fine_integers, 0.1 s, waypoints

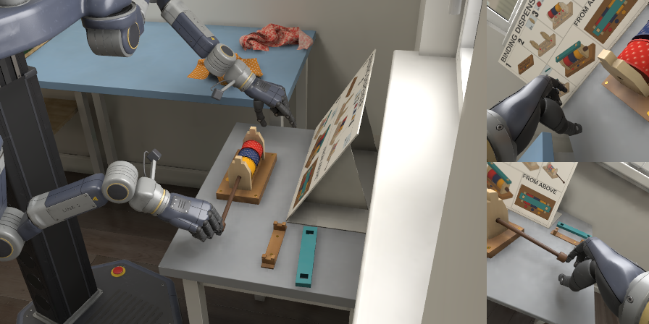R 432 41 36, 12 32 -94, 94 26 21, 17, tips 15 24 124, 15 69 126, 6 44 74, -10 40 66, -21 39 60. L 377 477 66, 21 22 -95, -97 -4 -22, 55, tips 15 1 124, 15 -95 126, 6 -43 74, -10 -41 66, -21 -39 60. Base. Camera 1034 -723 895, -45 69 -57, 86 51 -5
43215,4054,3620,-17883,-24137,-5041,1725,1523,2437,12415,1495,6944,12571,601,4378,7401,-967,3997,6585,-2142,3897,5952,37749,47674,6606,-20641,19429,-4,5462,1506,81,12433,1485,-9458,12556,612,-4304,7411,-1000,-4056,6565,-2107,-3879,5965,0,0,0

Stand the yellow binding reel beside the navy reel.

43034,4679,4563,-17863,-24141,-5046,1746,1545,2460,12413,1580,6961,12564,593,4397,7432,-969,4000,6562,-2125,3899,5891,37694,47610,6652,-20643,19447,-4,5599,1505,91,12436,1488,-9473,12554,614,-4310,7361,-1004,-4054,6550,-2109,-3891,5907,63,-29,-2
